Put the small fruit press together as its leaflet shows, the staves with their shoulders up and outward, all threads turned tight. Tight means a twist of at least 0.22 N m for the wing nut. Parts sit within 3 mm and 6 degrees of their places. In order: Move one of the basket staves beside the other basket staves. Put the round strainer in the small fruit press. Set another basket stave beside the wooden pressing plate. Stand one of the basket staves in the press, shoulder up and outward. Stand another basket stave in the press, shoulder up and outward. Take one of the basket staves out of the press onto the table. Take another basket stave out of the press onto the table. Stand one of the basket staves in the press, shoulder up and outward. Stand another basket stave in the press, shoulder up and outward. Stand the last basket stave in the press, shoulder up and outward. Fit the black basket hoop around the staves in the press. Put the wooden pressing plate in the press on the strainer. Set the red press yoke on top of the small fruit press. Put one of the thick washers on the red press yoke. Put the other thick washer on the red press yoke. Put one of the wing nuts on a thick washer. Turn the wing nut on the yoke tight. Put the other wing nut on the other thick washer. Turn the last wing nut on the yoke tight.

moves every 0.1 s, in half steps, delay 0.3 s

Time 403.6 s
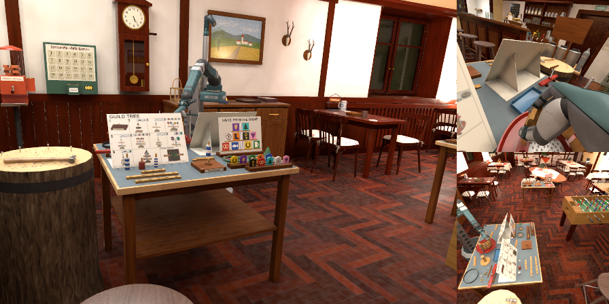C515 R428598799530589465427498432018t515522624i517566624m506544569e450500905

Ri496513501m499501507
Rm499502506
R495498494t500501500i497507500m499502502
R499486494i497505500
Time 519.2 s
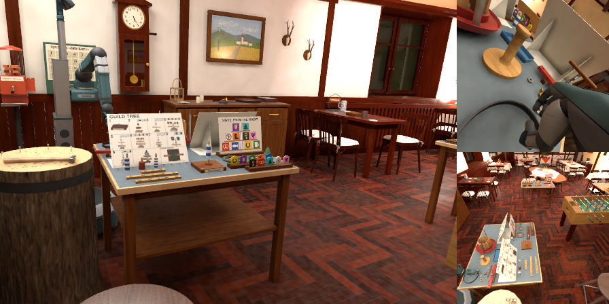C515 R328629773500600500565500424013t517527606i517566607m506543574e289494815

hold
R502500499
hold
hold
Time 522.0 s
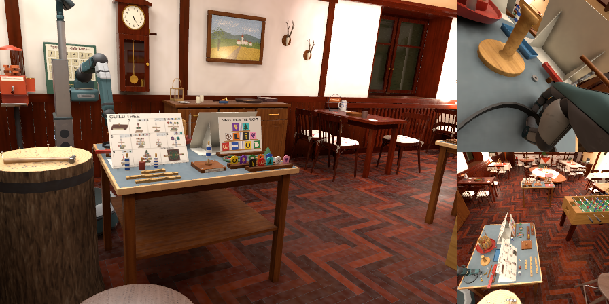C515 R331638771500600500565500424000t518535606i519555608m506543574e291502812

Rt500504500
Rt500504500
Rt500502498i500497498
Rt501508495i501491495m500500498
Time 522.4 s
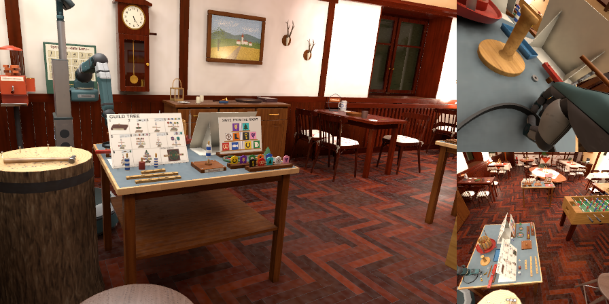C515 R331638771500600500565500424000t518538607i519556608m506544574e291502812

Rt502515489i503484490m500500497
Rt503520485i504481486m500500497
R500496500m500500497
R500476500t503521485i504480486m500500497
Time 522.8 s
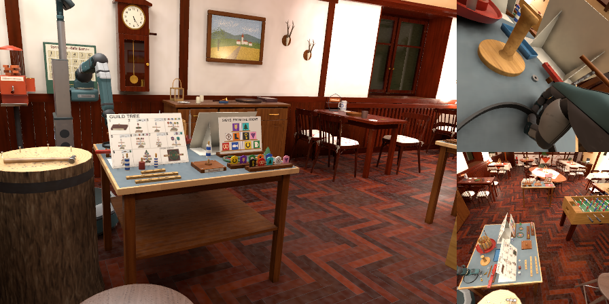C515 R331638771500600500565500424000t518541606i519555607m506543573e291502812

R502452499m500500497
R507434501500498500500m500500497
R518424505t503521484m500500497
R532416506500494500500
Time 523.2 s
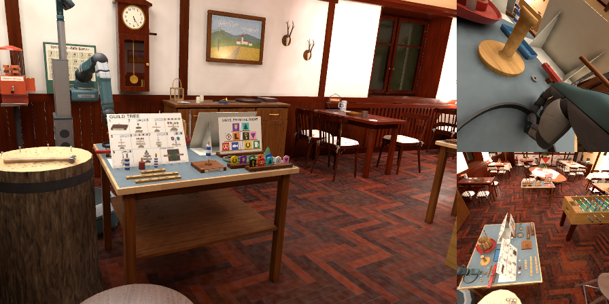C515 R331635771500600500565500424000t518541606i519554608m506544569e290498813

R541410506501492502500m500500497
R545406509501492502500
R546406511503492501500
R548408512503492501500m500501498
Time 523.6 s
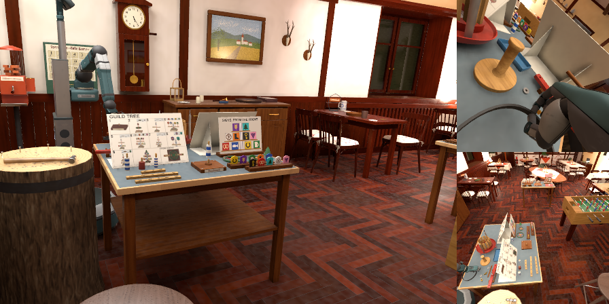C515 R336618771500600499567499426000t518540606i519554608m506544566e288484820

R553410512500492500500
R558414514500490500500
R564418513500490500500
R574426515503490501500
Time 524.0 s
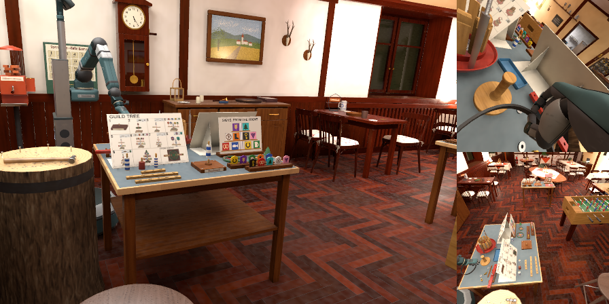C515 R346598774500600500571500430000t518540606i519554608m506544564e285473829

R580434517503490501500
R582442517500488500500
R588446521500488500500
R592454524500488500500
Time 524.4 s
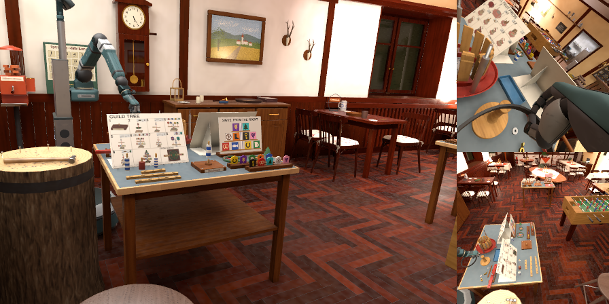C515 R360582777500600500576500435000t518540606i519554608m506545563e286469835

R595460525500488500500
R594464527500488500500
R587466531500488500500
R570472528500490500500
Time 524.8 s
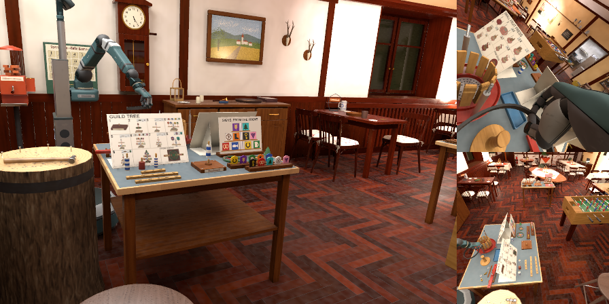C515 R379571781500600500582500443000t518540606i519554608m506545563e292473838

R553480521500494500500
R529488513500496500500
hold
hold
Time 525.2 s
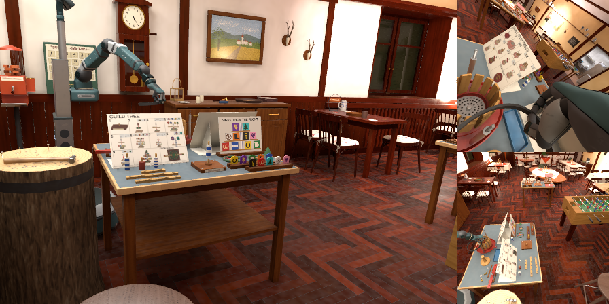C515 R395565787500600500586500450000t518540606i519554608m506545563e299479839

hold
B501500500
B508500499
B522500498
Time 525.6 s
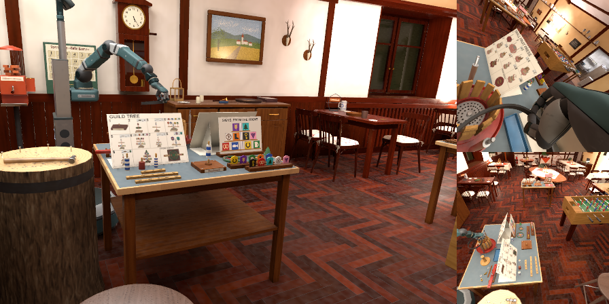C515 R398564788500600500587500451000t518540606i519554608m506545563e299479840

R504500503501500502500 B538500497
B550500495
B555500494
B556500494
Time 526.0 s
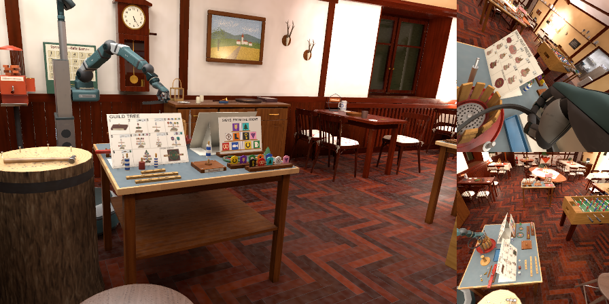C515 R402563790501600500587499450000t518540606i519554608m506545563e307479844

B551500495
B542500496
B528500497
hold
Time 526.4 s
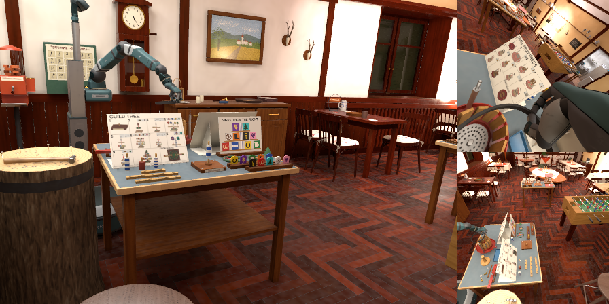C515 R422564799500600500586500449000t518540606i519554608m506545563e327479853

hold
hold
hold
hold
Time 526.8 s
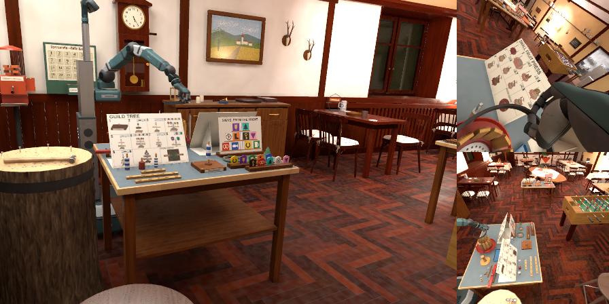C515 R431564802500600500586500448000t518540606i519554608m506545563e333479856

hold
hold
hold
hold
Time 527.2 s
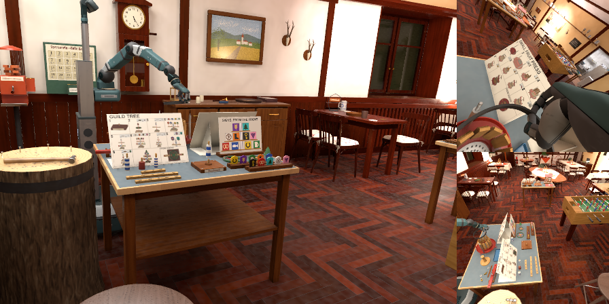C515 R430564802500600500586500449000t518540606i519554608m506545563e333479856

R499522498
R498548496
R497568495
R497572495501502502500
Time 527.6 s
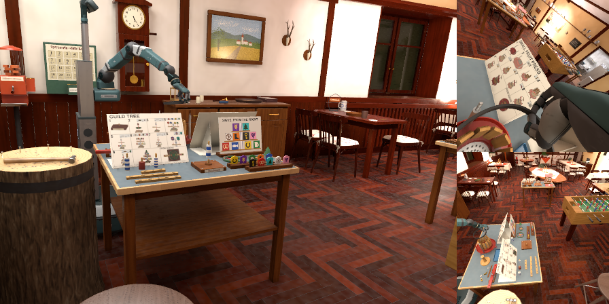C515 R430564802500600500586500449000t518540606i519554608m506545563e333480856

R496560497
R496540497
R499522498
R499512498500500500500
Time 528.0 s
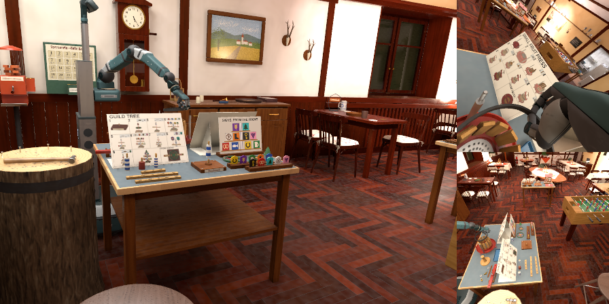C515 R430579801499600500585501448000t518540606i519554608m506545563e337487854

R500504500
R498502501
hold
hold
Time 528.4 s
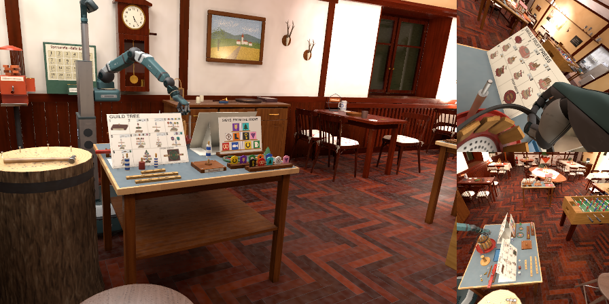C515 R430584801500600500585500448000t518540606i519554608m506545563e337488853

hold
R501512506501498502500
R504524512499496503500
R503526510
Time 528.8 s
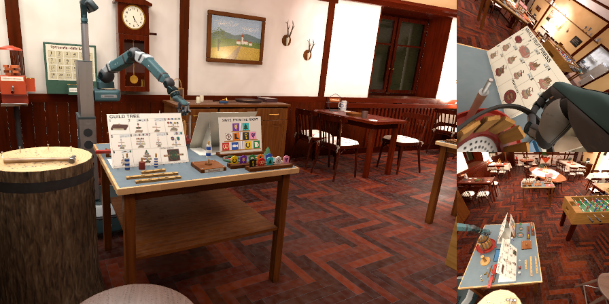C515 R430584801500600500585500448000t518540606i519554608m506545563e337488853

R501518506
R501514502
R501512502
R500514500
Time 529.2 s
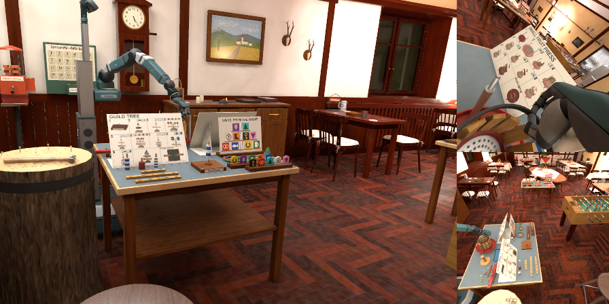C515 R430589802499600500586501450000t518540606i519554608m506545563e339491853

R498514501
R498514501
R500512500
hold
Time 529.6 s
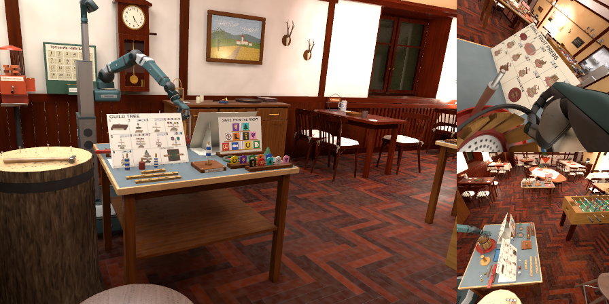C515 R430592802499600500586501450000t518540606i519554608m506545563e339493852

hold
hold
R499500503500500500500t502517488i503485489
Rt501506497i501494497
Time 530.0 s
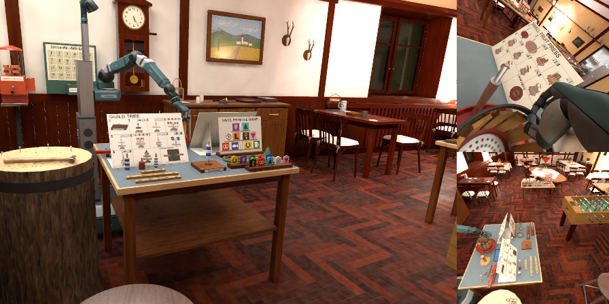C515 R430594802499600500586501450000t518540606i519554608m506545563e340494852

Rt500499500i500501500
Rt500497500i500503500
Rt500495500i500505500
Rt500491499i499509499m500499505
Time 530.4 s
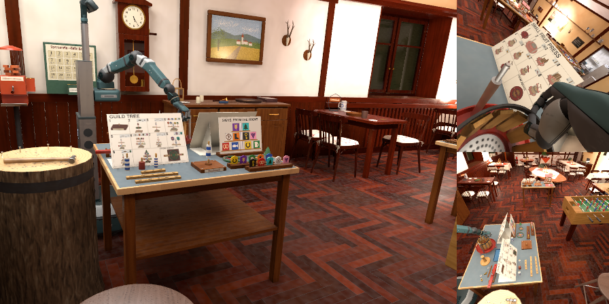C515 R430594803499600499586500450000t518540607i519554608m506545563e340494852

Rt500493500i499506500m500498507
Rm500499509
hold
Rm500501504
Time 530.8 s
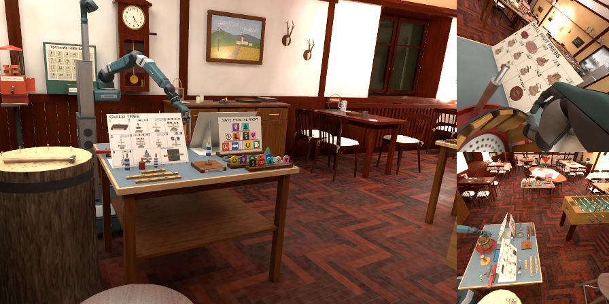C515 R430594803499600500586500450004t518534606i519561607m506544565e340494852

hold
Rm500500502
hold
R499496498
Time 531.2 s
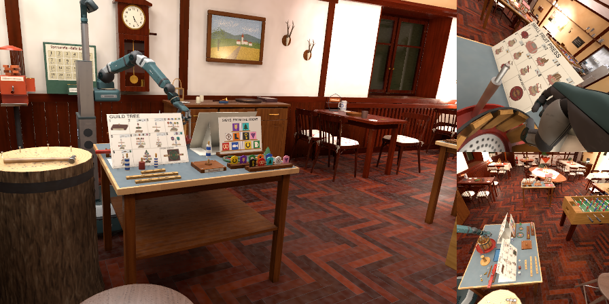C515 R430594803499600500586501450007t518531607i518563608m506543573e340494852

R495476494
R488460484500502500500t499498500i499502500
R467468460500508500500
R444490436500514500500t499496500i499504500
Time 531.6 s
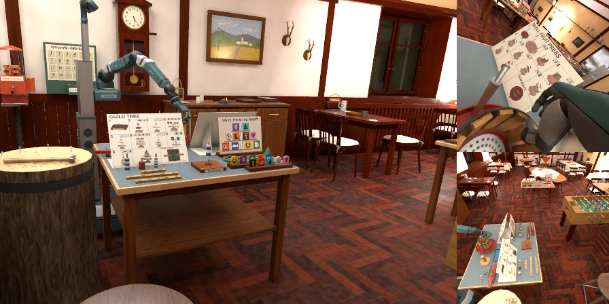C515 R430593802499600500586501450007t518531607i518563608m506543574e339492852

R428506426500516500500
R419510431500518500500t500495500i500504500
R409512442500518500500t500497500i500503500
R404512454500516500500t500496500i500504500
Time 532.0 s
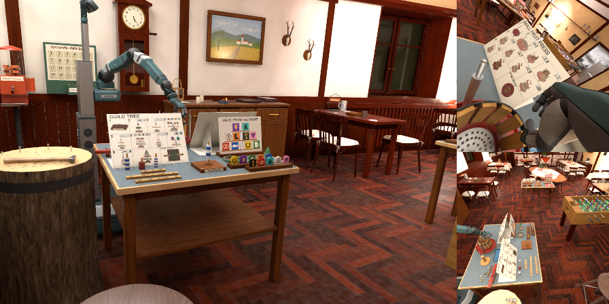C515 R422588792499600500583500444011t517528607i517566608m506543574e334488848

R396512466500516500500i499503500
R393510477500516500500t499495500i499505500
R393510486500514500500
R394514494501514502500t499496500i499505500
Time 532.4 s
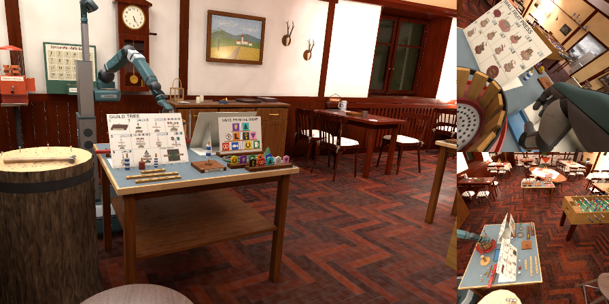C515 R403591781500600500575500434018t517524607i517570608m506543574e326483843

R399522499501514502500t500497500
R409530500500512500500t500497500i500503499
R438534501500508500500
R471532501501504502500
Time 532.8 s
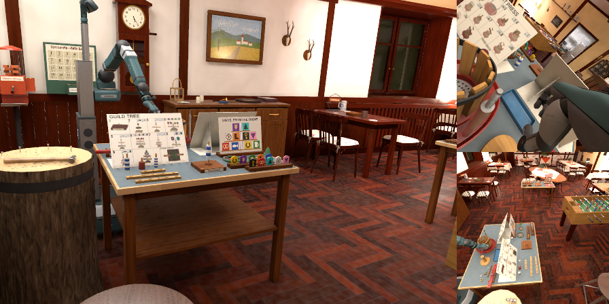C515 R380594778500600500567500426025t516519607i516575608m506543574e317476842

R490522498
R496512497
hold
hold
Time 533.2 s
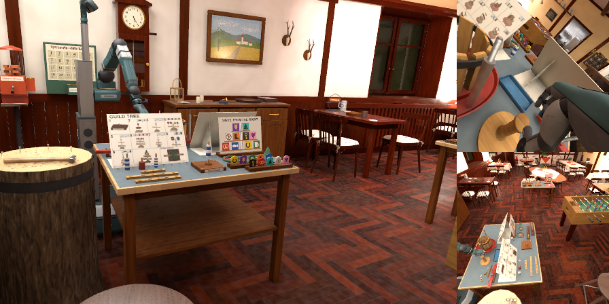C515 R369601779500600500563500422028t516517607i516577607m506543574e316477839

R500500500
hold
hold
R500518500
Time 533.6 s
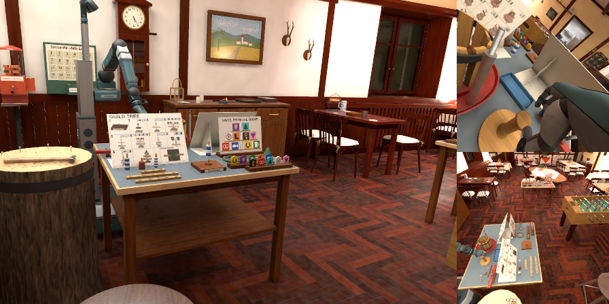C515 R369601778500600500563500422028t516517607i516577607m506543574e316477839

R500536500
R500542500
R502536499
R501520502
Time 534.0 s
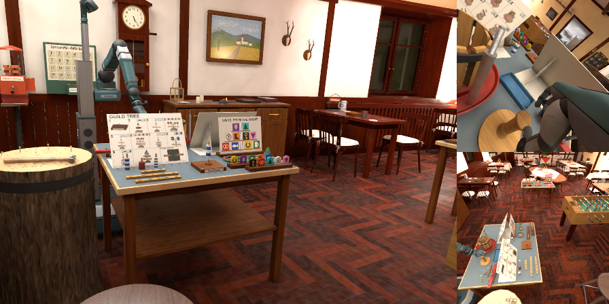C515 R369604779500600500563500422028t516517607i516577607m506543574e317480837

R499508503
R500500500
Rt500505500i500495501
hold
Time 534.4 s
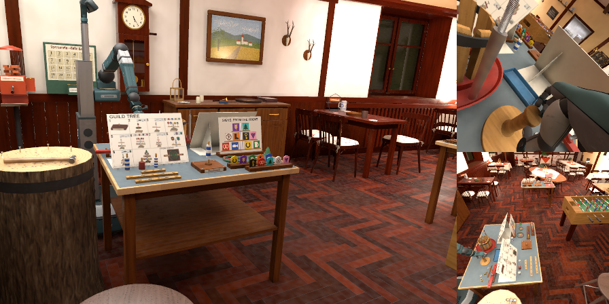C515 R369610779500600500563500422028t516517607i516577607m506543574e319483836

hold
Rt501503500i501495500
Rt500497500i501495500
R500500500i501497500
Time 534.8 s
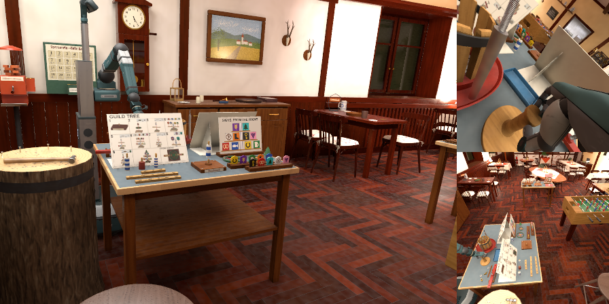C515 R369610778500600500563500422023t516521607i516573608m506543574e319483836

Rt500500499i500498499m500500499
Rt500505499i500496498m500500497
Rt500508498i500494497
R500496500t500506499m500500497
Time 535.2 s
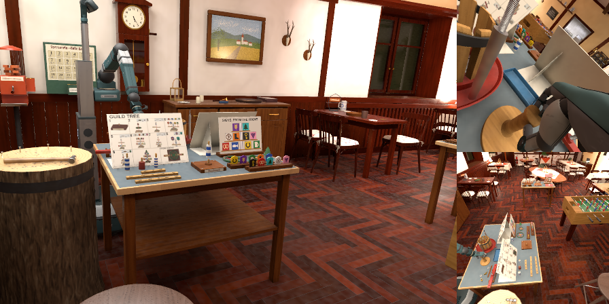C515 R369610778500600500563500422023t516519607i517570608m506543574e319483836

R500488500t500508498i501492497m500500497
R500476500t501507498m500500497
R500464500m500500497
R500446500m500500497
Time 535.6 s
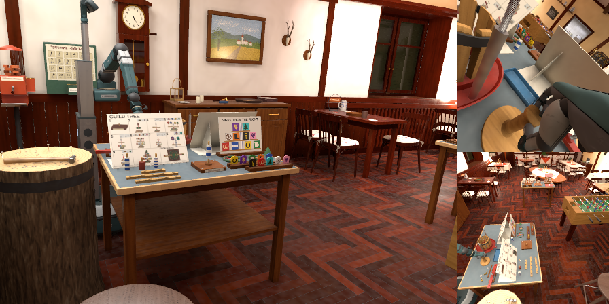C515 R369610778500600500563500422020t516521606i517569607m506543571e318483836

R500428500
R503414501m500500497
R504404500
R514400497500498500500
